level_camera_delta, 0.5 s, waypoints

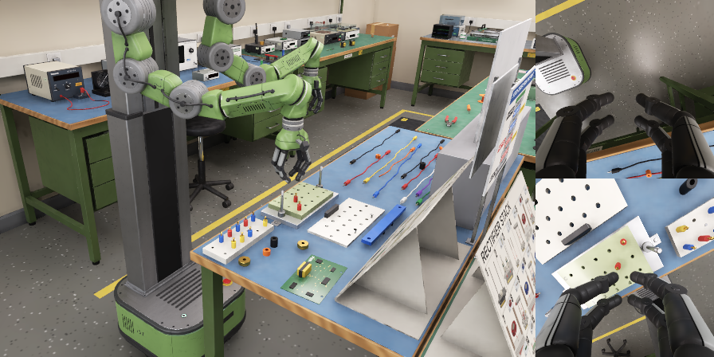R 84 558 1197, 1 100 0, -91 1 -41, 15, tips 18 -15 145, 18 15 146, -18 11 145, -18 -12 145. L 189 552 1851, 0 100 0, 84 0 55, 30, tips 18 23 146, 18 -23 147, -18 -23 147, -18 23 147. Base. Camera 1472, 1 43 90, 100 -3 0

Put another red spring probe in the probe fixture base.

R384502402500500501503t500498501i500502501m500506501r500495502 L500500500500500500501t500500501i500500500m500500500r500500500 B500500500
